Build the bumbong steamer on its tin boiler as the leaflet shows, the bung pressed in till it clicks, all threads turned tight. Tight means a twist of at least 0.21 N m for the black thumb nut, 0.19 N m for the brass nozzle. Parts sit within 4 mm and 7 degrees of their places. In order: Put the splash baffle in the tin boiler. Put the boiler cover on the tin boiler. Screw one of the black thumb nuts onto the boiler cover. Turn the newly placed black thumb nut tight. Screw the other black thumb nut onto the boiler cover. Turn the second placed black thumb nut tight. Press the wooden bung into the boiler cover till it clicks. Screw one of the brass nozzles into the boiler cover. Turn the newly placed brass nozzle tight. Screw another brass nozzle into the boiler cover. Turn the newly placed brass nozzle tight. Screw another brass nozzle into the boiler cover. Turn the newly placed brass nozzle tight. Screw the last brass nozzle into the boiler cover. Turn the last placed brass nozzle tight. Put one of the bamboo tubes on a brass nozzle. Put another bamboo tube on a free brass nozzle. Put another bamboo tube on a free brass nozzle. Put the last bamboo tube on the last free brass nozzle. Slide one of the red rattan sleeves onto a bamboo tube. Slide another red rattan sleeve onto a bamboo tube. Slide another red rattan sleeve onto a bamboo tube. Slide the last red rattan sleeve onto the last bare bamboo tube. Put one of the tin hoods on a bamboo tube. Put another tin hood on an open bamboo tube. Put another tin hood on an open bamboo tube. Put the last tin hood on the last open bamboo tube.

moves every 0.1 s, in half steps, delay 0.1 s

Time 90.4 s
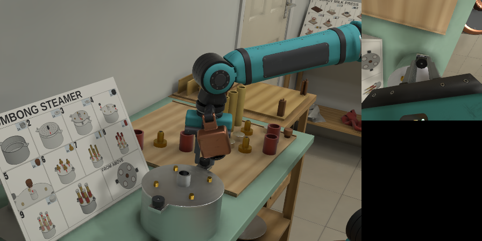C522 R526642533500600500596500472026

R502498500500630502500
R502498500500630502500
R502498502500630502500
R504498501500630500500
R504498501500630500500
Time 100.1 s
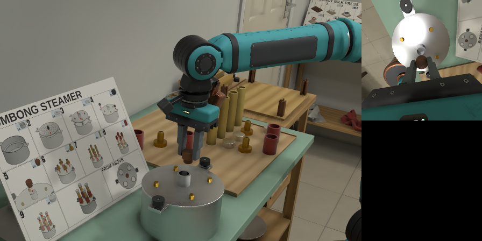C522 R514628509501600501416500555028

R497522492
R502510500
hold
hold
hold
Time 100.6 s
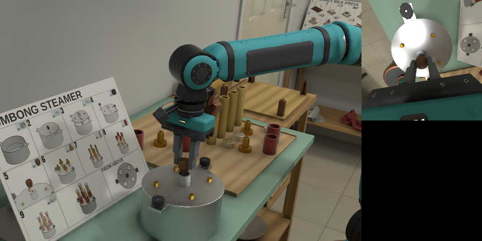C522 R513631508500600500416500555028

R502498500
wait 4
R504500501
R504506501
R504510501
R502512502
R502510502
R502512502
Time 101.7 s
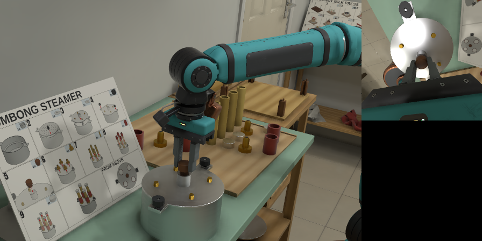C522 R513633508500600500416500555028

R502514500
R502516500
R502518500
R502520500
hold
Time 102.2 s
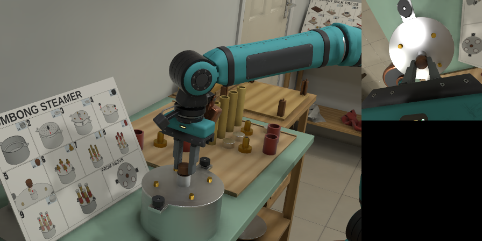C522 R513635508500600500416500555028

R502512500
hold
hold
R502502500
R502494500
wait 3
